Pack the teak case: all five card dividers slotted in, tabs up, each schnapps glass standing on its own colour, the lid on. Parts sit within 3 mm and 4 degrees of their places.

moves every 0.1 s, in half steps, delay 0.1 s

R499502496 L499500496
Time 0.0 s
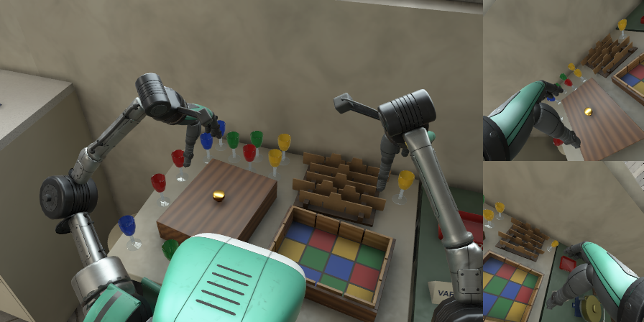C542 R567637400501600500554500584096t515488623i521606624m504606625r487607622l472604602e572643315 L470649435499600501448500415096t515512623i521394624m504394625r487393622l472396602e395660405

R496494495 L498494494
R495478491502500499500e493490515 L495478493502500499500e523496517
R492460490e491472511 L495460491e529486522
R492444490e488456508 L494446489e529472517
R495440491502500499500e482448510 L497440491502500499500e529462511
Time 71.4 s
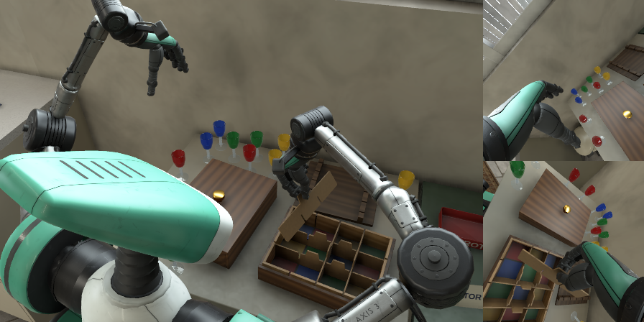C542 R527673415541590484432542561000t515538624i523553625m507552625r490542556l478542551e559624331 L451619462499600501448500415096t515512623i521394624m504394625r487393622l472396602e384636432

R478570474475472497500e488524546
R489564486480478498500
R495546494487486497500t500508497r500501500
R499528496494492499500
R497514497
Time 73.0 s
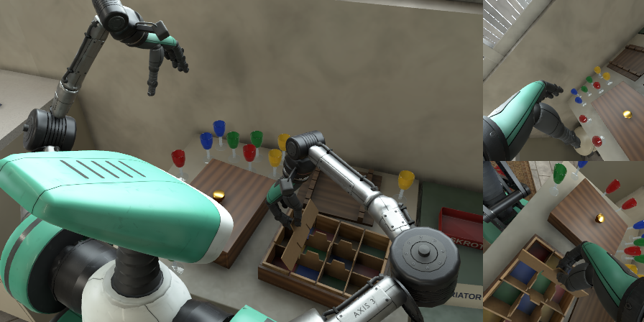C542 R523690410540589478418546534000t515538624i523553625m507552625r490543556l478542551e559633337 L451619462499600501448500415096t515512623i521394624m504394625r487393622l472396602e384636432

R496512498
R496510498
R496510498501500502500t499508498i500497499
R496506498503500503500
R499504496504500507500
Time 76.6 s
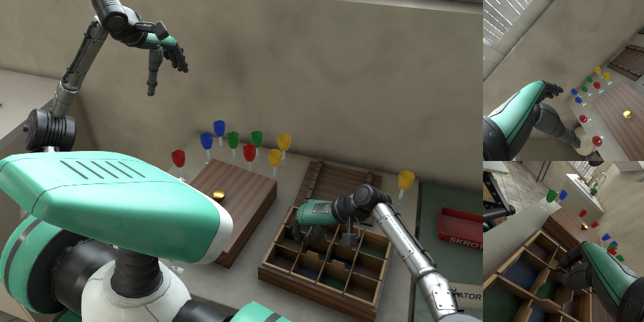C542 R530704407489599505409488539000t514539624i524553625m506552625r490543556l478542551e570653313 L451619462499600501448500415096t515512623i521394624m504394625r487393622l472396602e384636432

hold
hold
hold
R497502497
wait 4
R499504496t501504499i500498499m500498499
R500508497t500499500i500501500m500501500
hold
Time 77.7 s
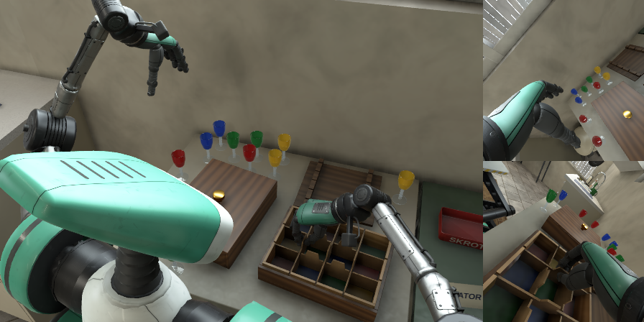C542 R530704407489599505409488539000t514539624i524553625m506552625r490543556l478542551e570653313 L451619462499600501448500415096t515512623i521394624m504394625r487393622l472396602e384636432

R497502497t500498500i500502500m500502500
R497478497500498500500t500498500i500502500m500502500
R492452496499494498500t500500499i500501500m500501500
R475426495496486498500t500494500i500506500m500507500r500499502l500499501
R450418492494478499500t501489500i500511500m500513500r500498504l500498504e489472559
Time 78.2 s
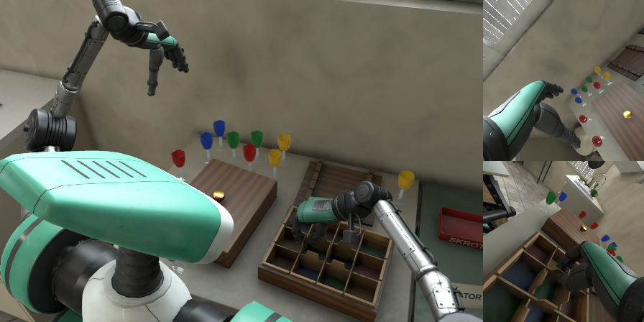C542 R530700407489599504408488537004t514536624i524556625m506555626r490543556l478542551e570652313 L451619462499600501448500415096t515512623i521394624m504394625r487393622l472396602e384636432

R420434491494474499500t501483501i500516500m500517500r500497505l501497504e485474570
R397462488493474501500t501481501i500518501m500518500r500499506l501499505e481482575
R386486487493474501500t500485500i500515500m500515500e480494576
R383498487493476501500t500492500r500501504l501500503e475494577
R381502487493478501500r500500502l501499502
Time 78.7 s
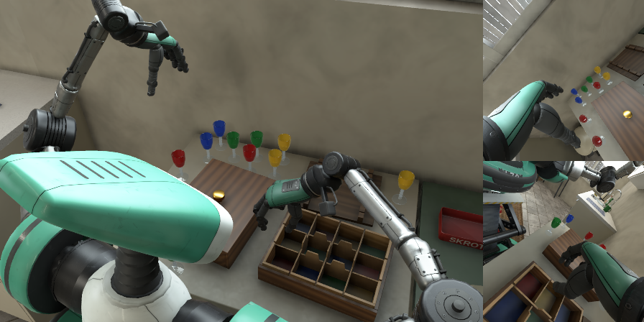C542 R510686405489599496402490518046t515516625i524576626m506577626r490541563l478539556e567645325 L451619462499600501448500415096t515512623i521394624m504394625r487393622l472396602e384636432

R382502488494478502500r500500502l500500502
R381502487495476504500
R383502487495476504500r500499501l500500501e452502586
R383502487494478502500r500499501e446498583
R383502487494478502500e439504584
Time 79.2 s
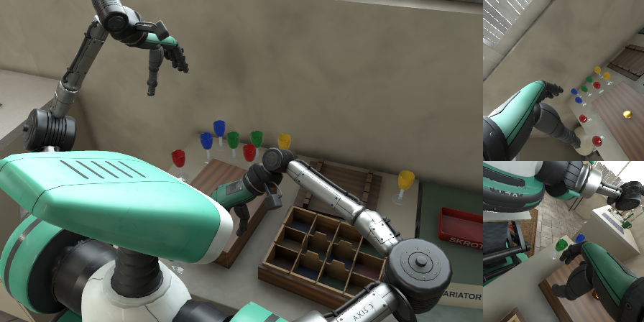C542 R480686402490599489401489498053t515513625i524580625m506581626r490541565l478539559e559644343 L451619462499600501448500415096t515512623i521394624m504394625r487393622l472396602e384636432

R383502487495478504500e434512580
R390504489495480504500e432518574
R418508492497486503500e445516553
R450516492498492501500
R479512496500496503500
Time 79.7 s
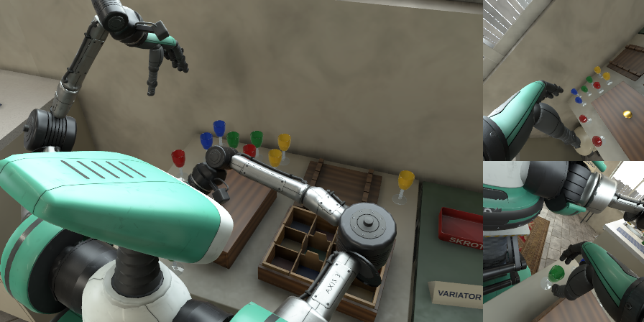C542 R453687399491598482403487481053t515513625i524580625m506581626r490540566l479539559e544643361 L451619462499600501448500415096t515512623i521394624m504394625r487393622l472396602e384636432

R492508496
hold
hold
hold
hold
hold
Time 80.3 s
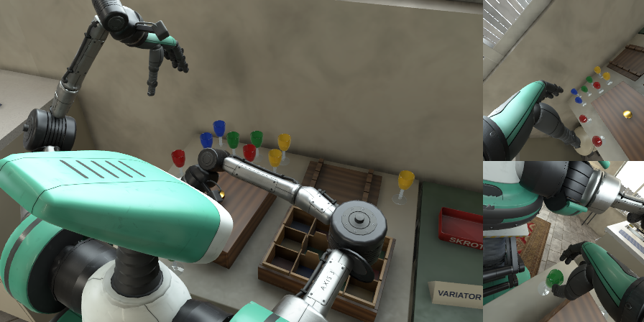C542 R450688399490598482403486479053t515513625i524580625m506581626r490540566l479539559e542644362 L451619462499600501448500415096t515512623i521394624m504394625r487393622l472396602e384636432

R500502497
hold
hold
R499502498
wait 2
R500520497
R502538499t500503500i500497500m500497500
R502546499t500505500i500495500m500495500
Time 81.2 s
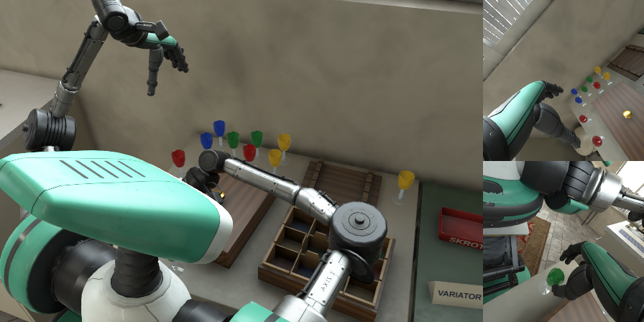C542 R450692399490598481403486479052t515513625i524580625m506581626r490540566l479539559e542647362 L451619462499600501448500415096t515512623i521394624m504394625r487393622l472396602e384636432

R502542499t500505500m500494500
R500526497t500505500i500495500m500494500
Rt500504500i500495500m500494500e497508503
R497502497t500504500i500495500m500494500
Rt500504500i500495500m500494500
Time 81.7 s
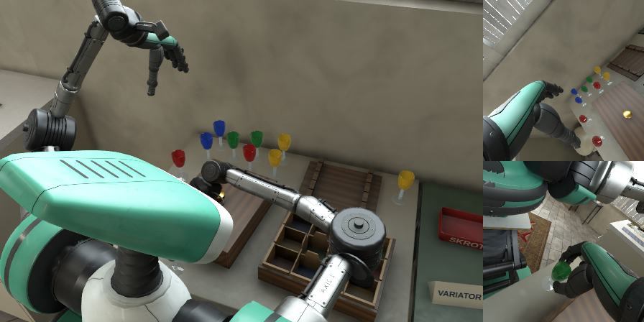C542 R451698399490598481403486479038t515520625i524573625m506572626r490540566l479539559e542649362 L451619462499600501448500415096t515512623i521394624m504394625r487393622l472396602e384636432

Rt500505500i500495500m500494500
R499496498t500500499i500495500m500499500
R500478497502504499500t500504499i499499500m500498499
R503452497502510499500t500510498i499498499m500496498r500500498l500501498
R513424497503520497500t501514498i499497499m500494498r500500497l501500497e521464478
